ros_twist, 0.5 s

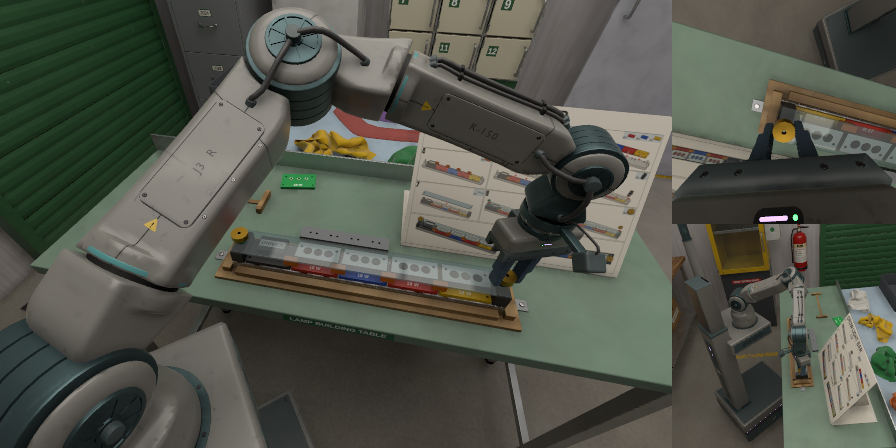R 5 -568 77, 0 0 -100, 33 94 0, 29. Base. Camera -132 -162 509, 62 -35 -71, -48 -88 1

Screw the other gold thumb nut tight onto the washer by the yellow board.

twist: {linear: {x: 0.000, y: 0.000, z: 0.000}, angular: {x: 0.00, y: 0.00, z: 0.00}}
gripper: {position: 0.042}
cmd_vel: {linear: {x: 0.000, y: 0.000}, angular: {z: 0.000}}
